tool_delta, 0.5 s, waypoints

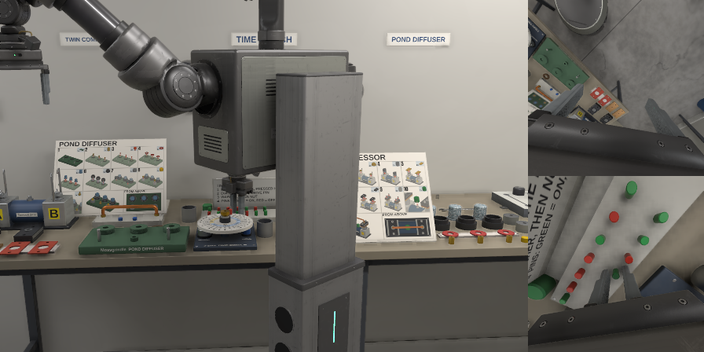R -96 552 1770, 0 100 0, 78 0 -62, 23. L -584 107 1229, 0 100 0, -76 0 -64, 110. Base. Camera 587, 0 23 97, 100 0 0

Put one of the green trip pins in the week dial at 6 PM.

R499501500500500500477 L500500500 B500500500
